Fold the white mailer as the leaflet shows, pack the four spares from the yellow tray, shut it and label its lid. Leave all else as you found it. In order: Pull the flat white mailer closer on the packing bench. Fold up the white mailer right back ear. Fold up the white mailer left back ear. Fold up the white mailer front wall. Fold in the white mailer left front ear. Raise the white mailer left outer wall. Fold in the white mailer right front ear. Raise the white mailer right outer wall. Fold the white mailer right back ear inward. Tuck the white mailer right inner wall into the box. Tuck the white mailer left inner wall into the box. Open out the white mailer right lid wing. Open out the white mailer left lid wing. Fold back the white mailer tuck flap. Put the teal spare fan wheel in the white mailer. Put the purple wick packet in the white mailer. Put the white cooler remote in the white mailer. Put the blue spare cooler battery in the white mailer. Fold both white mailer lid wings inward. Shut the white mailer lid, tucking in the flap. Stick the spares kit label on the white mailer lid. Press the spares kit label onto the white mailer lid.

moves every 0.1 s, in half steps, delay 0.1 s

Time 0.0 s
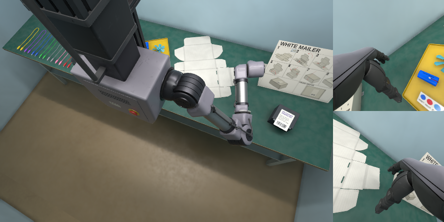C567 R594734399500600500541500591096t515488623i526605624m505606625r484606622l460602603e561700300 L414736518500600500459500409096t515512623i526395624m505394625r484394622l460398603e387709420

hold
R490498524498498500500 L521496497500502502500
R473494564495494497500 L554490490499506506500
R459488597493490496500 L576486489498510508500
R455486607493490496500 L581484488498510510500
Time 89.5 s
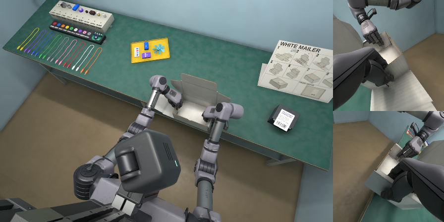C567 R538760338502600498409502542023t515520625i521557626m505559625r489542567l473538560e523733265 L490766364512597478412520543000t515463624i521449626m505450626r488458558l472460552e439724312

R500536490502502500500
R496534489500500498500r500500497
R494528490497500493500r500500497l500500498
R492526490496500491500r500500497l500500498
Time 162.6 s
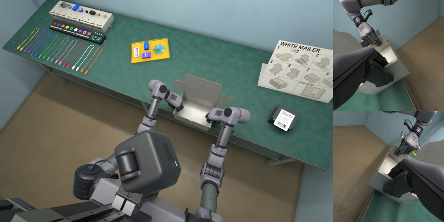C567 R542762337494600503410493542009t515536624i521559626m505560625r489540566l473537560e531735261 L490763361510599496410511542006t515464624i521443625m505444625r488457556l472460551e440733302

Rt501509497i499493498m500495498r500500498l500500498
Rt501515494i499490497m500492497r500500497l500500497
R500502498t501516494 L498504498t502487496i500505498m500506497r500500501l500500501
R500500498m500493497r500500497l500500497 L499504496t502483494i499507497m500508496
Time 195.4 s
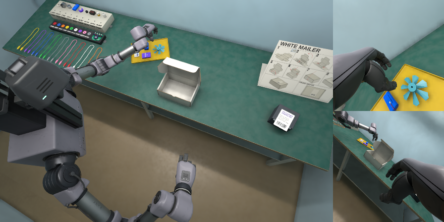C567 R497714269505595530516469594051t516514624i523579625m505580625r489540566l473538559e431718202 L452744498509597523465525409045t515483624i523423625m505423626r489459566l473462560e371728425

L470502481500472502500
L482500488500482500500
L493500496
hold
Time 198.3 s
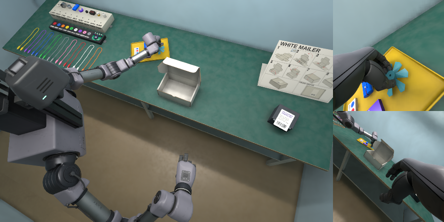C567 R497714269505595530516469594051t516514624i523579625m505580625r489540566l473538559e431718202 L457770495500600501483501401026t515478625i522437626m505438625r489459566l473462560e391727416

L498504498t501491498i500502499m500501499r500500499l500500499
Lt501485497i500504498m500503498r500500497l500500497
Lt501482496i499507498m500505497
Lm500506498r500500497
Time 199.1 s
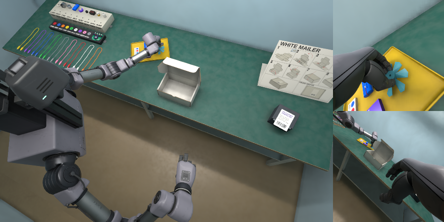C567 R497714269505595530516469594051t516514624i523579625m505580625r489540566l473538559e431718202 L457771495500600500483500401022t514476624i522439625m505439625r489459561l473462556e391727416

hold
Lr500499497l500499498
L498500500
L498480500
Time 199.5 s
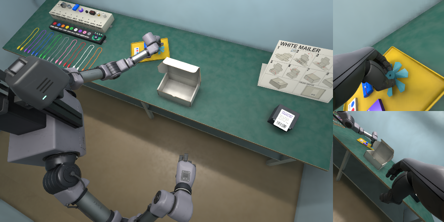C567 R497714269505595530516469594051t516514624i523579625m505580625r489540566l473538559e431718202 L457771495500600500483501401022t514476624i522439625m505439625r488459558l473462554e391727416

L498452500r500499499l500499498
L500420502
L502402502
L502394500
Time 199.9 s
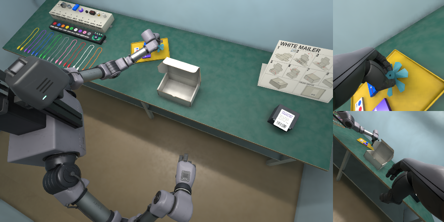C567 R497714269505595530516469594051t516514624i523579625m505580625r489540566l473538559e431718202 L457761495500600501483501401022t514476624i522438625m505439625r488458556l472461552e390726418

L500400500
L500434500
L500476500
hold
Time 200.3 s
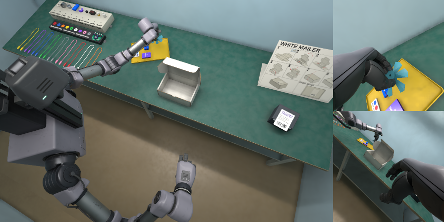C567 R497714269505595530516469594051t516514624i523579625m505580625r489540566l473538559e431718202 L457742495500600501483501401022t514476624i522438625m505439625r488458556l472461551e392721422

hold
L500500500
hold
B496498500
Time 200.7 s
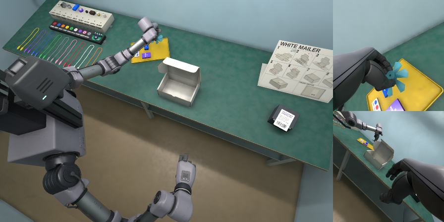C567 R497714269505595530516469594051t516514624i523579625m505580625r489540566l473538559e431718202 L457742495500600500483500401022t514476624i522438625m505439625r488458556l472461551e392721422

B484493500
B470487500
B459482501
B457481501
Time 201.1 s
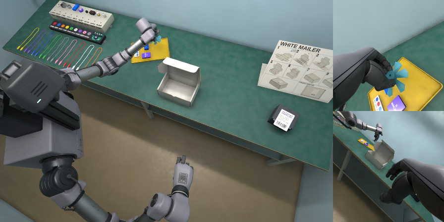C567 R492714266505595530516469594051t516514624i523579625m505580625r489540566l473538559e426718198 L453742491500600500483500401022t514476624i522438625m505439625r488458556l472461551e387721418

B464484500
Lt503485497m500507497r500499499l500499500 B478490500
hold
hold
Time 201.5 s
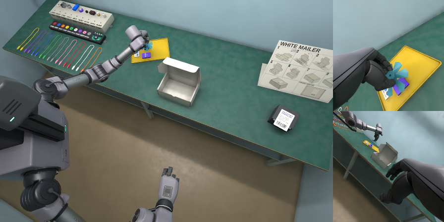C567 R478714255505595530516469594051t516514624i523579625m505580625r489540566l473538559e413718188 L438743480500600500483500401022t515476624i522438626m505439625r488457556l472460551e374721408

hold
hold
hold
hold
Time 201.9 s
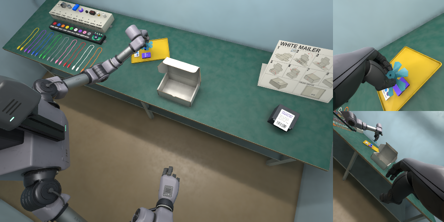C567 R479714256505595530516469594051t516514624i523579625m505580625r489540566l473538559e414718188 L439742481500600500483500401022t516476625i522438626m505439625r488457555l472460551e374721408

Lt500485496
hold
hold
L500500463502516498500
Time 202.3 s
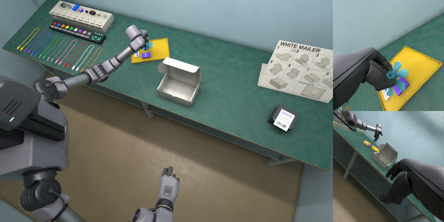C567 R479714256505595530516469594051t516514624i523579625m505580625r489540566l473538559e414718188 L439742481500600500483500401022t515476624i522438626m505439625r488457555l472460551e374721408

L501498426503530497500
L499500405503538495500
L499500405503538495500
L501498408503538495500
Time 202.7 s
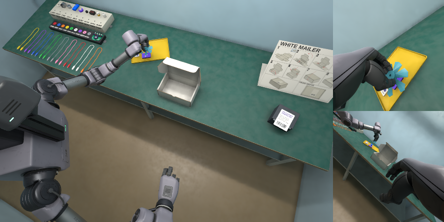C567 R479714255505595530516469594051t516514624i523579625m505580625r489540566l473538559e414718188 L439742469502600502467503406022t515476624i522438626m505439625r488457555l472460551e365727406

L501498408503538495500
L501498408503540497500
L501498406503540497500
L503498408503538495500
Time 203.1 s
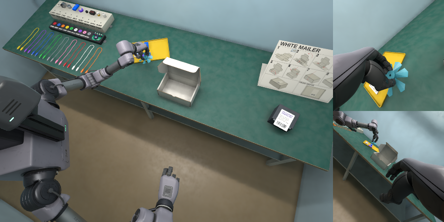C567 R479714255505595530516469594051t516514624i523579625m505580625r489540566l473538559e414718188 L440741450507600505443508419022t515476624i522438626m505439625r488457555l472460551e354734403

L501500406503538495500
L500500410503538495500
L500498410503538497500
L502498410503538497500
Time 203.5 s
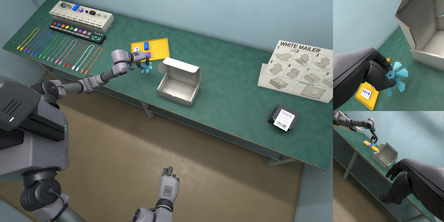C567 R479714256505595530516469594051t516514624i523579625m505580625r489540566l473538559e414718188 L440741431512599506423513437022t515476624i522438626m505439625r488457555l472460551e348739398

L502498410501538494500
L504500411501536494500
L508500413503536497500
L520500422503532497500
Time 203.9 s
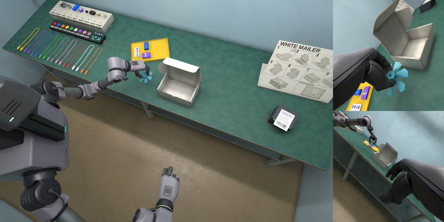C567 R479714256505595530516469594051t516514624i523579625m505580625r489540566l473538559e414718188 L441741412516599505410517461022t515476624i522438626m505439625r488457555l472460551e346745388

L532500431503528497500
L544502444502522498500
L554504453500516500500
L570506465500510502500
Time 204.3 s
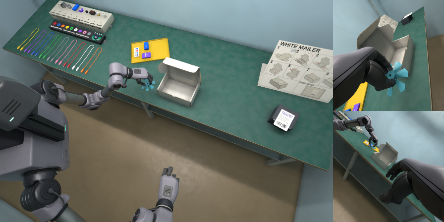C567 R479714256505595530516469594051t516514624i523579625m505580625r489540566l473538559e414718188 L447741397519598504404519480022t515476624i522438626m505439625r488457555l472460551e356750372

L582508474500508502500
L594510483
L601510488500498502500
L607510492
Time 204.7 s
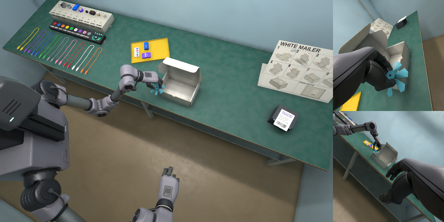C567 R479714256505595530516469594051t516514624i523579625m505580625r489540566l473538559e414718188 L463743391518598502403518486022t515476624i522438626m505439625r488457555l472460551e373747360

L608510494502496502500
L608512496501496504500
L603514497499496504500
L591524498499496504500
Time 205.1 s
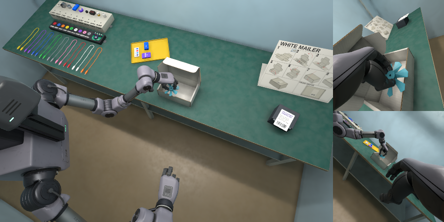C567 R479714256505595530516469594051t516514624i523579625m505580625r489540566l473538559e414718188 L486745390515599502402515484022t515476624i522438626m505439625r488457555l472460551e390737356

L576542501500496508500
L547566503499496512500
L525586508496498516500
L508584508497498514500
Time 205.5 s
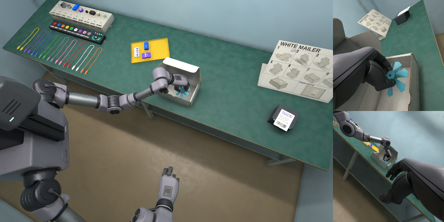C567 R479714256505595530516469594051t516514624i523579625m505580625r489540566l473538559e414718188 L502754389508600502402508482022t515476624i522438626m505439625r488457555l472460551e401727357

L503570507498498510500
L501554504
L500538502
L498520502
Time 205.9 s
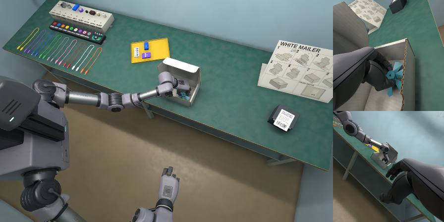C567 R479714256505595530516469594051t516514624i523579625m505580625r489540566l473538559e414718188 L503769390500600499402500482022t515476624i522438626m505439625r488457555l472460551e404724359

hold
hold
Lt500493499i500504499m500503499
Lt500499500i500500501m500501500
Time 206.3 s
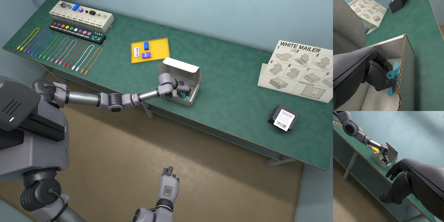C567 R479714256505595530516469594051t516514624i523579625m505580625r489540566l473538559e414718188 L503771390501600500402501481022t515476624i522439625m505440625r488457555l472460551e403725359

Lt500501500i500499500m500499500
hold
L498506502502500502500t500500499i500498500m500498500
Lt500501500i500498500m500498500
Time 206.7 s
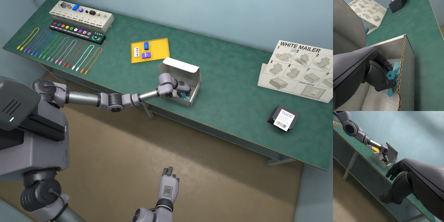C567 R479714256505595530516469594051t516514624i523579625m505580625r489540566l473538559e414718188 L503771390501600500402501481025t515478625i522438625m505439625r488457555l472460551e403725358

L498504500t500505500i501493500m500493500
Lt500508500i501485500m500485500r500502505l500502504
Lt500512499i502480499m500480500r500503506l501502505
Lt500510500i502478499m500478500r500502507l501502506
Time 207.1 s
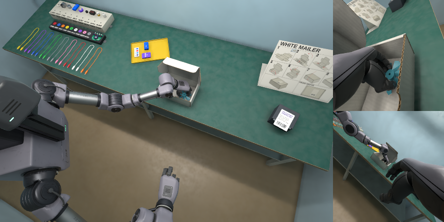C567 R479714256505595530516469594051t516514624i523579625m505580625r489540566l473538559e414718188 L503771390500600501402500481039t515484624i523429625m505430624r488458558l473461553e403725358

Li502481498m500481499r500501506l500501504
Lt500502500i501487498m500487499l500500503
Lt500499500i500496500m500494500r500500503l500500502
Lt500498500i499507502m500506501
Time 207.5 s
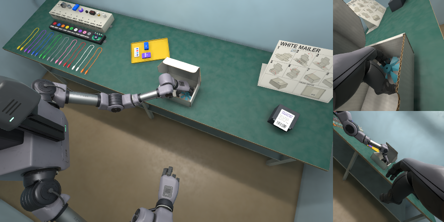C567 R479714256505595530516469594051t516514624i523579625m505580625r489540566l473538559e414718188 L503771390500600500402500481069t515492624i525407623m505407624r489460565l473462559e403725358

L498476500501500496500t500498500i499510502m500509501r500500501
L497432497501500488500i499510501m500509501
L491402496502500484500
L485398494504500484500i500501500
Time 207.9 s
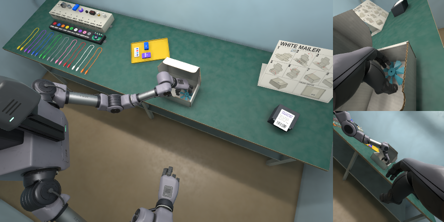C567 R479714256505595530516469594051t516514624i523579625m505580625r489540566l473538559e414718188 L502762390506600501402506481058t515490624i524417625m505416625r489460566l473462559e402726358

L466418496503502486500
L438442500500502490500
L411466504499502494500
L396480507501504496500
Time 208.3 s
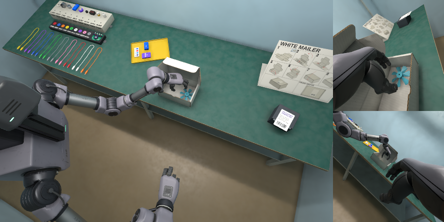C567 R479714256505595530516469594051t516514624i523579625m505580625r489540566l473538559e414718188 L493746389515599503403515482057t515489624i524417625m505417625r489460566l473462559e396732356

L388488505500504498500
L386490507500504498500
L390492507
L391492510500502498500
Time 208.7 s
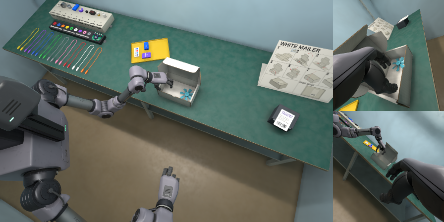C567 R479714255505595530516469594051t516514624i523579625m505580625r489540566l473538559e414718188 L470743390518598503403519485057t515489624i524417625m505417625r489460566l473462559e381744357

L400492514
L409494522498496500500
L419496531500490500500
L429498539500484498500
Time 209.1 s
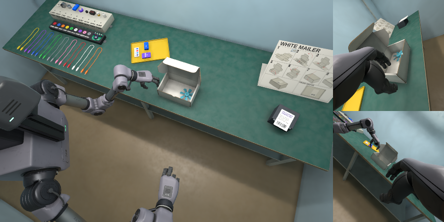C567 R479714255505595530516469594051t516514624i523579625m505580625r489540566l473538559e414718188 L450741394520598504404520483057t515489624i524417625m505417625r489460566l473462559e362750365

L442500546500478498500
L454500555500474500500
L469502563500470500500
L478504571500464500500
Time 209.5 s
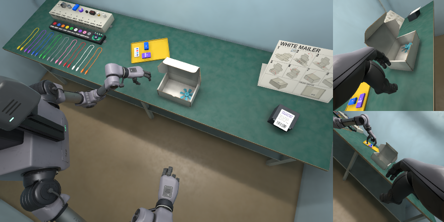C567 R479714256505595531516469594051t516514624i523579625m505580625r489540566l473538559e414718188 L439741404520598507408521468057t515489624i524417625m505417625r489460566l473462559e346750378

L481506576500462500500
L483504576502460498500
L484504576502460498500
L485506575502462500500
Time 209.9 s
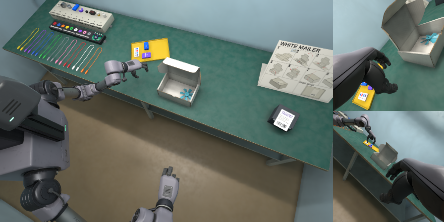C567 R479714256505595531516469594051t516514624i523579625m505580625r489540566l473538559e414718188 L435742420518598513420522444057t515489624i524417625m505417625r489460566l473462559e339746388

L484506576502460500500
L483504574502462500500
L483504574502462500500
L485504575502460498500
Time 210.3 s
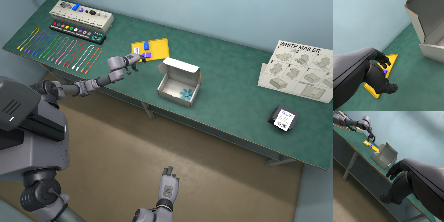C567 R479714256505595530516469594051t516514624i523579625m505580625r489540566l473538559e414718188 L431743436514597518439522424057t515489624i524417625m505417625r489460566l473462559e339742395

L484504576502460498500
L484506576502460500500
L484504576502460500500
L485504575502460500500
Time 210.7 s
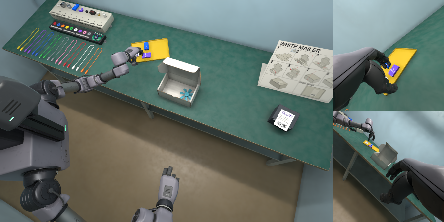C567 R479714256505595530516469594051t516514624i523579625m505580625r489540566l473538559e414718188 L427744453508597522464523410057t515489624i524417625m505417625r489460566l473462559e342738400

L485506575502462500500
L485506575502462500500
L484504576502460500500
L484504576502460498500
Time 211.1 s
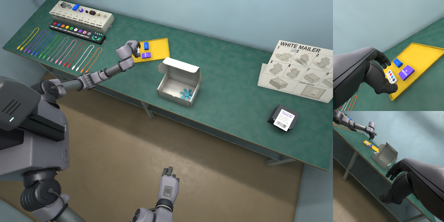C567 R479714256505595530516469594051t516514624i523579625m505580625r489540566l473538559e414718188 L424745468502597524490524403057t515489624i524417625m505417625r489460566l473462559e349735403

L488504559502470498500
L493502529500486500500
hold
hold
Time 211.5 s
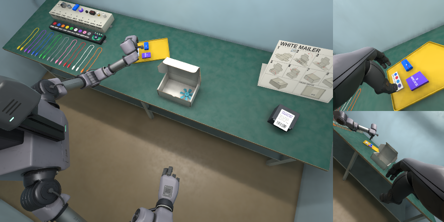C567 R479714256505595530516469594051t516514624i523579625m505580625r489540566l473538559e414718188 L422746478498597524507524403057t515489624i524417625m505417625r489460566l473462559e356732405

L500502498502500500500
hold
L500500500
L513516505492500500500
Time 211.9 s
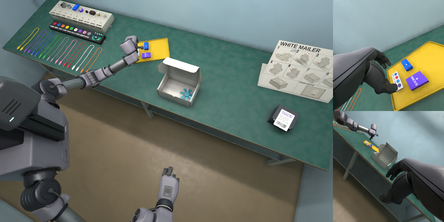C567 R479714256505595530516469594051t516514624i523579625m505580625r489540566l473538559e414718188 L422746478498597524507525403057t515489624i524417625m505417625r489460566l473462559e356732405

L536546514478500499500
L551570518470500497500
L552576516470500497500
L538574513476500499500
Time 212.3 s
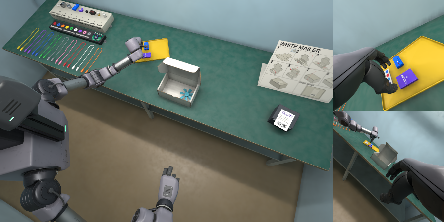C567 R479714256505595530516469594051t516514624i523579625m505580625r489540566l473538559e414718188 L429756481499600509508509401057t515489624i524417625m505417625r489460566l473462559e365730404

L521566507
L508556502496500499500
L500546498
L500528500
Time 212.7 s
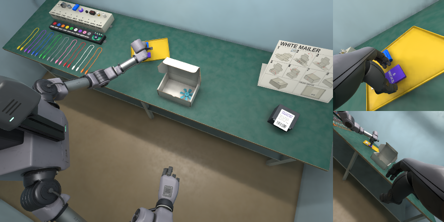C567 R479714255505595530516469594051t516514624i523579625m505580625r489540566l473538559e414718188 L433769481499600500508500400057t515489624i524417625m505417625r489460566l473462559e373727402

hold
L500502500
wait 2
Lt500496500i500504500m500503500
Lt500495500i499505500m500505500
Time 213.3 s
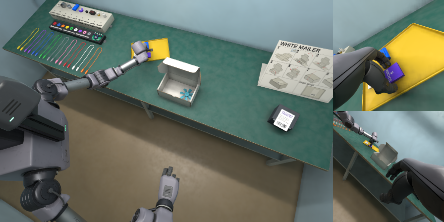C567 R479714256505595530516469594051t516514624i523579625m505580625r489540566l473538559e414718188 L433772481500600500508500400057t515489624i524417625m505417625r489460566l473462559e374727402

Lt500495500m500505500
Lt500496500i500505500m500505500
Lt500496500i500505500m500505500
Lt500496500m500505500
